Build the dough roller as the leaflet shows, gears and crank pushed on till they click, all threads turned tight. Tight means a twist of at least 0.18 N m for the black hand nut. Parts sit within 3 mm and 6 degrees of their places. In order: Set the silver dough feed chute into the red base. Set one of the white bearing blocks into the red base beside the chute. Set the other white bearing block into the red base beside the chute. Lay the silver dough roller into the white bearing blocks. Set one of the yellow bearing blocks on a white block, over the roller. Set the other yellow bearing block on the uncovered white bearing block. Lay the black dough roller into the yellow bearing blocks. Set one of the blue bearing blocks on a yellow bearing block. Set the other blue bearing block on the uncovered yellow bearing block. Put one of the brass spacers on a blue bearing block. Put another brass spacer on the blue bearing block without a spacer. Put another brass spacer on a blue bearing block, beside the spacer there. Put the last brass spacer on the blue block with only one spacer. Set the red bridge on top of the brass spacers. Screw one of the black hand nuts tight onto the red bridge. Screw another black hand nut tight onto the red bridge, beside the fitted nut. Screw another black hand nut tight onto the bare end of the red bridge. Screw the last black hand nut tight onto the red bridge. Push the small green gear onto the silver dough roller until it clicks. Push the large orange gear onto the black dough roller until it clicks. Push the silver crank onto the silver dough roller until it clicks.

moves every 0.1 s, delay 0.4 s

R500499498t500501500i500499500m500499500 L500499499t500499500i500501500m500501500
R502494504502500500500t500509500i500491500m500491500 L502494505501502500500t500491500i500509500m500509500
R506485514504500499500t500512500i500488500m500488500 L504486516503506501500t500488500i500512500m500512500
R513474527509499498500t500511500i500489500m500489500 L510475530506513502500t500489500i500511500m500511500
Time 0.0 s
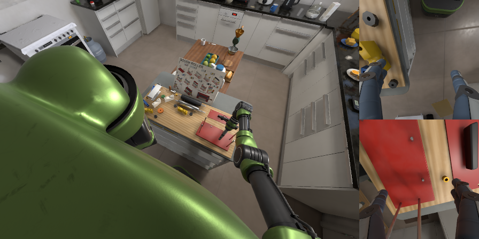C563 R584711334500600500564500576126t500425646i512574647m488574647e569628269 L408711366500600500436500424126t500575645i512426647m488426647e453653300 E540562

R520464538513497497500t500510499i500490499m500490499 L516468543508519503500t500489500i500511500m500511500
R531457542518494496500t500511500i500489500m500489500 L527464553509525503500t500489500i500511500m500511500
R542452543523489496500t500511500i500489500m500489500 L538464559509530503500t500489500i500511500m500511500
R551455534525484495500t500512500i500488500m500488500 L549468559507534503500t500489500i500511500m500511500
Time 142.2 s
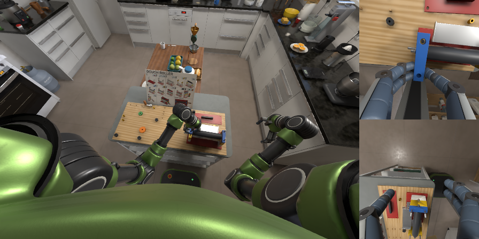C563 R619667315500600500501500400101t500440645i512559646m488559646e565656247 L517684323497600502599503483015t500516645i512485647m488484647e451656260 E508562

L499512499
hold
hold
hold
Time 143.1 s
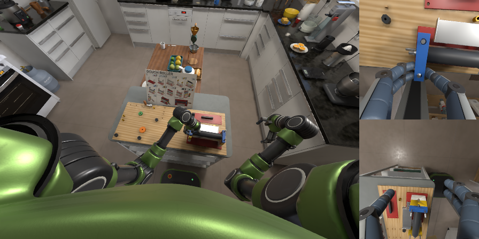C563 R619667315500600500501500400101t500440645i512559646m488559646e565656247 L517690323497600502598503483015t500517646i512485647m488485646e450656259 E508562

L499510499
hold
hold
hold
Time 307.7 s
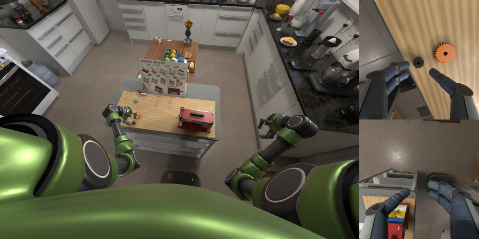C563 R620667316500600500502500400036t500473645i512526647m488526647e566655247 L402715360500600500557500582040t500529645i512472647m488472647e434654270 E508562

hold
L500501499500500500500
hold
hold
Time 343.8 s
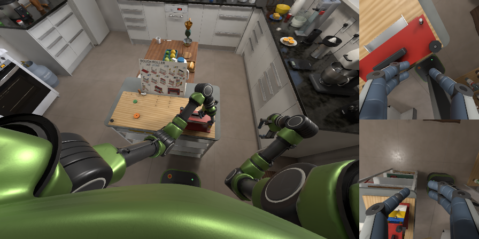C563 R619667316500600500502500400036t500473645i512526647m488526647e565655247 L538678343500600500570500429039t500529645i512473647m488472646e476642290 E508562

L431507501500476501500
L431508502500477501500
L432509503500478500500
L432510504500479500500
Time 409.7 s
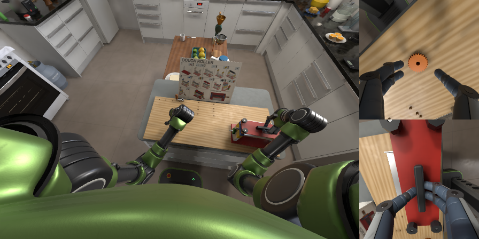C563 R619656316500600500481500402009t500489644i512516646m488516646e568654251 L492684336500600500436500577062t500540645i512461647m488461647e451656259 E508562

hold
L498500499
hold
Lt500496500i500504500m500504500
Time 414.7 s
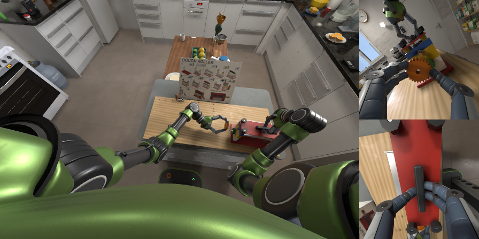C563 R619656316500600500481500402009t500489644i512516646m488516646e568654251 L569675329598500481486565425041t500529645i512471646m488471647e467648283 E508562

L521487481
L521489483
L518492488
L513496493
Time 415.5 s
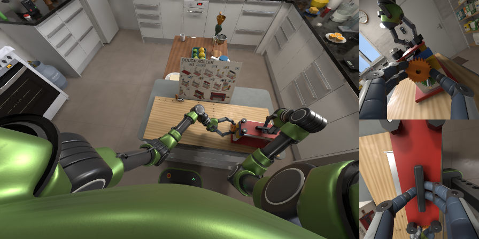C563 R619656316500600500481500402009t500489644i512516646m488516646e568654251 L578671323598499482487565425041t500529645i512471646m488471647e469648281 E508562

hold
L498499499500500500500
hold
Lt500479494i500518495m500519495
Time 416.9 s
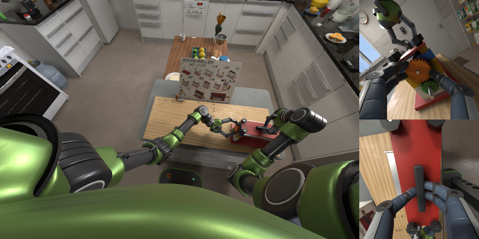C563 R619656316500600499481500402009t500489644i512516646m488516646e568654251 L583671322598499482487565425039t500528644i512471646m488471646e472647282 E508562

hold
hold
hold
R494498500 L509498497
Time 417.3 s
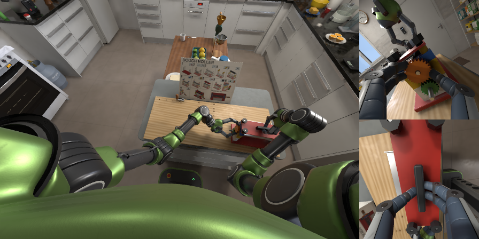C563 R619656316501600499481500402009t500489644i512516646m488515646e569654251 L585671321598499483488565425039t500527643i512471645m488470645e474647282 E508562

R495498500 L502498498
R497498500 L498498499
R498498499 L495498500
hold
L497498499
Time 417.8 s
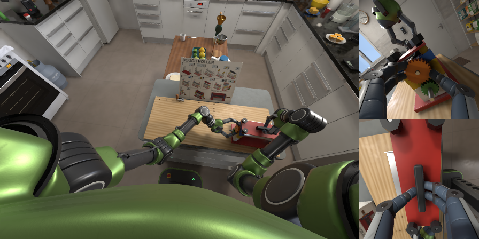C563 R619656316501600500481500402009t500489644i512516646m488515646e569654251 L585671321598498483488565425039t500527642i512471645m488470645e474647282 E508562

hold
hold
hold
hold
hold
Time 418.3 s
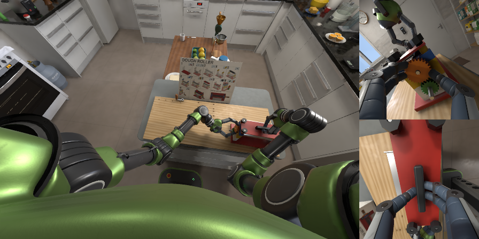C563 R618656316500600500481500402009t500489644i512516646m488516646e568654251 L583671322598499482488565425039t500527643i512471646m488470646e472647281 E508562

hold
L497499499
L496499499
hold
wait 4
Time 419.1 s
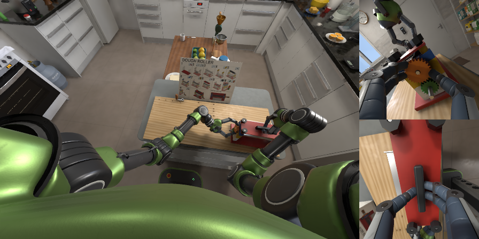C563 R618656316500600500481500402009t500489644i512516646m488516646e568654251 L583671322598499482488565425039t500527643i512471646m488470646e472647281 E508562

hold
Lt500482495i500515497m500516497
Lt500501500i500501500m500501500
L498498499t500501500i500499500m500499500
Lt500502500i500497500m500498500
Lt500502500i500497500m500497500
Lt500506500i500494500m500494500
L498499499t500508501m500493500
Lm500496500
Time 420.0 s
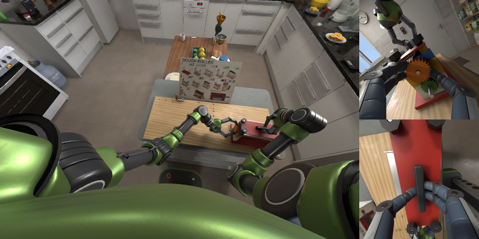C563 R618656316500600500481500402009t500489644i512516646m488516646e568654251 L582671322598499482487565425044t500530643i512469646m488469646e472647281 E508562

Lt500504501
Lt500502501
L492499500
L481499502t500500501i500499501
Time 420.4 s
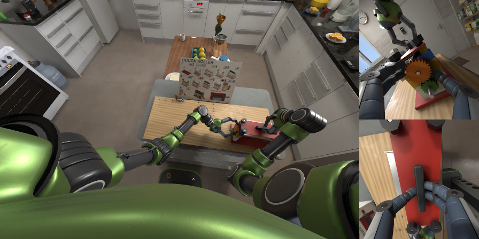C563 R618656316500600500481500402009t500489644i512516646m488515646e568654251 L582671322598499482487565425056t500536644i512464646m488463646e472647281 E508562

L468499510
L460499521
L457498534505501502500
L459497545512503506500
L461495552522506512500
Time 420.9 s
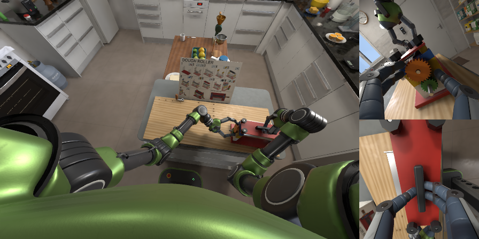C563 R618656316500600500481500402009t500489644i512516646m488516646e568654251 L580671322598499482487565425060t500539645i512463646m488462646e470648281 E508562

L460494554529509517500
L457494553532510520500
L454494551531510521500
L453494550529510521500
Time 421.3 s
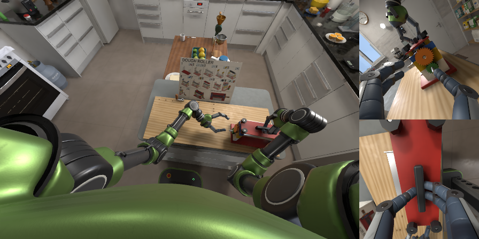C563 R619656316500600500481500402009t500489644i512516646m488515646e568654251 L567671332598502481485569429060t500539646i512462647m488462646e466648284 E508562

L451494549527509521500
L450494547526508522500
L449495546525507522500
L449495544524507523500
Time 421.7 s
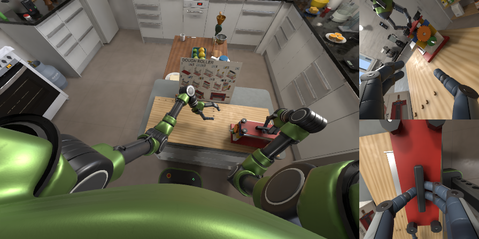C563 R619656316500600500481500402009t500489644i512516646m488516646e568654251 L553670350592530476463583458060t500539646i512462647m488462646e467643294 E508562

L448495543522508524500
L447495541518508526500
L447495540514507529500
L446495538511506532500
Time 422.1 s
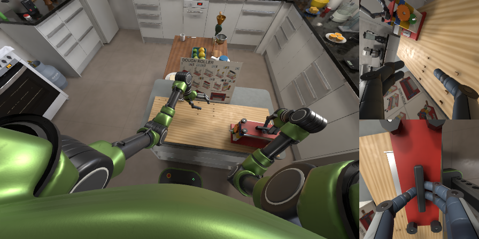C563 R619656316500600500481500402009t500489644i512516646m488516646e568654251 L536669367579558481440579489060t500539646i512462647m488462646e467638302 E508562

L445496537508504535500
L446497532506502536500
L449497527506501536500
L459501519506501530500
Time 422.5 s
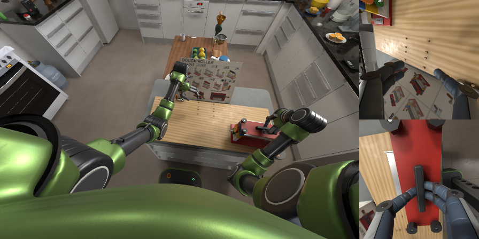C563 R619656316500600500481500402009t500489644i512516646m488516646e568654251 L518668382557581490419558511060t500539646i512462647m488462646e468634308 E508562

L472507511505501521500
L485510504503500512500
hold
hold
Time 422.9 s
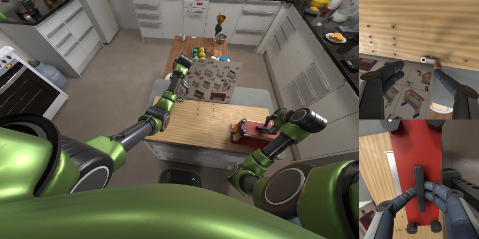C563 R619656316500600500481500402009t500489644i512516646m488516646e568654251 L499668394520598496404521517060t500539646i512462647m488462646e471626315 E508562

hold
hold
hold
hold
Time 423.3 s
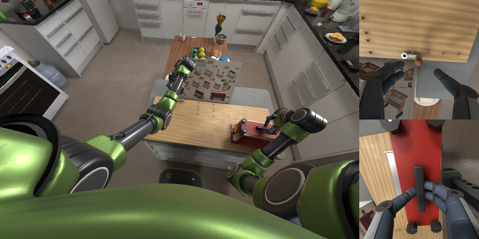C563 R619656316500600500481500402009t500489644i512516646m488516646e568654251 L491670397501600500402501518060t500539646i512462647m488462646e473624315 E508562

hold
Lt500492500i500509500m500508500
Lt500488500i500512500m500512500
Lt500489500i500511500m500512500
Lt500491498i500507498m500507499
Lt500497500i500503500m500502500
Lt500492498i500507499m500505499
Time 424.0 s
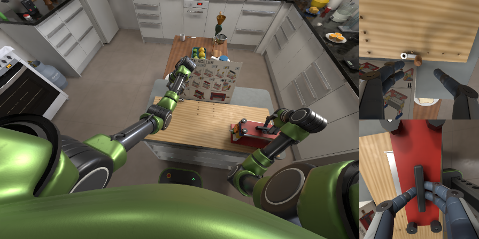C563 R619656316500600500481500402009t500489644i512516646m488516646e568654251 L491670397500600500402500518057t500537646i512464647m488463646e473624315 E508562

L498505499t500484495i500513497m500512497
L499514498500501500500t500502501i500499501m500500501
L499524498i500495501
L499529498t500510503m500494502
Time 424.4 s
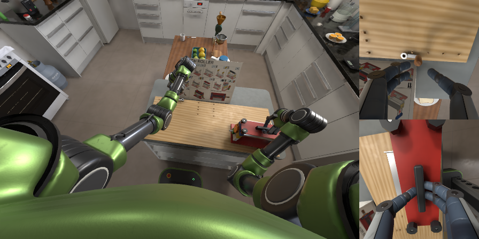C563 R619656316500600500481500402009t500489644i512516646m488516646e568654251 L491671397500600500402500518034t500525645i512475646m488474646e473624315 E508562

L499529498
L499526499
L499520499
hold
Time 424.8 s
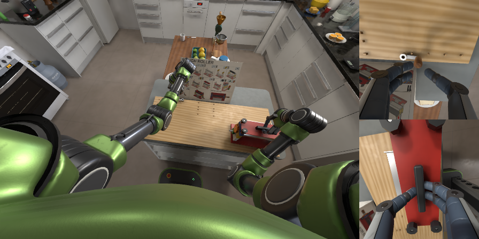C563 R619656316500600500481500402009t500489644i512516646m488516646e568654251 L491675397500600500402500518027t500522645i512478646m488478646e473625315 E508562

hold
hold
hold
L498500499t500496500i500504500m500504500
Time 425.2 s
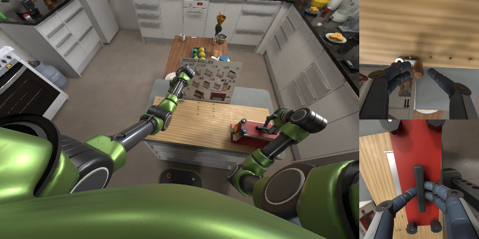C563 R619656316500600500481500402009t500489644i512516646m488516646e568654251 L491684397500600500402500518034t500526646i512475647m488475647e473625315 E508562

Lt500495500i500505500m500505500
Lt500495500i500505500m500505500
Lt500495500i500505500m500505500
Lt500495500i500505500m500505500
Lt500495500i500505500m500505500
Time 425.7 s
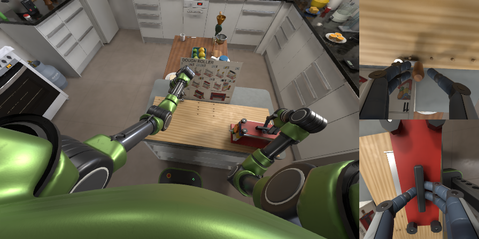C563 R619656316500600500481500402009t500489644i512516646m488516646e568654251 L491685397500600500402500518030t500524646i512477647m488477647e473625315 E508562

Lt500495500i500505500m500505500
Lt500499500i500501500m500505500
Lt500499500i500501500m500501500
L499498498t500490496i500508497m500507497
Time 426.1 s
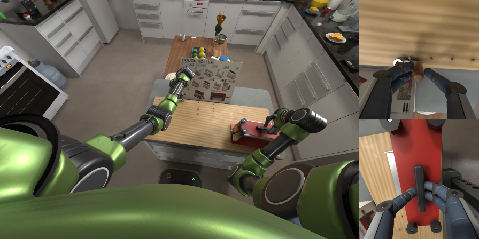C563 R619656316500600500481500402009t500489644i512516646m488516646e568654251 L491685397500600500402500518018t500518646i512483647m488483647e473625315 E508562

L499490498500501500500t500482492i500514495m500512495
L500481498500504500500m500512495
L505481497500517500500i500514495m500513495
L512488495500532500500
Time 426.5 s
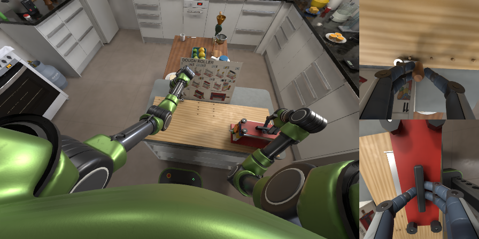C563 R619656316500600500481500402009t500489644i512516646m488516646e568654251 L491685397500600500402500518015t500517646i512484647m488485647e473625315 E508562

L521496492500544500500t500483493i500516494m500515494
L527498491501550500500t500481491i500518493m500516493
L532498490501552500500t500479490i500519492m500518492
L534499489501552500500
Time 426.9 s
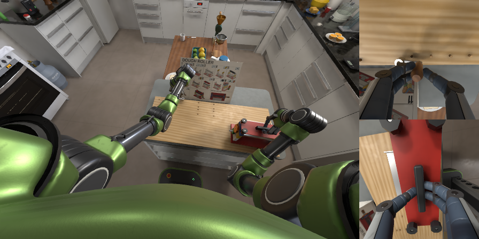C563 R619656316500600500481500402009t500489644i512516646m488516646e568654250 L493680397500600500404500529012t500514645i512484647m488486647e473626313 E508562

L535499489500552500500
L533499489500552499500
L528498491500550499500
L521499492501546499500
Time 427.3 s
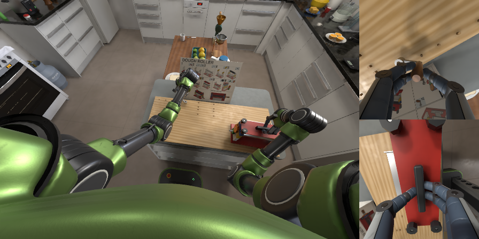C563 R619656316500600500481500402009t500489644i512516646m488515646e568654251 L502680394500600500436500577011t500514644i512485647m488486646e473633306 E508562

L513503495501534499500
L507508496501521499500
L502508498500509499500
hold
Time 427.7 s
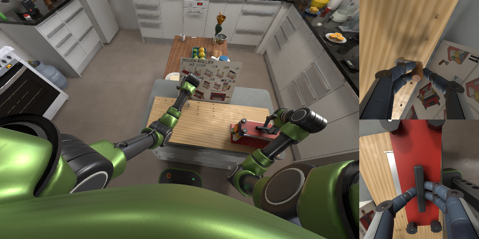C563 R618656316500600500481500402009t500489644i512516646m488515646e568654251 L514680391500600499491501600011t500514644i512485647m488486646e472638300 E508562

hold
hold
L498503499500500500500
L498506499
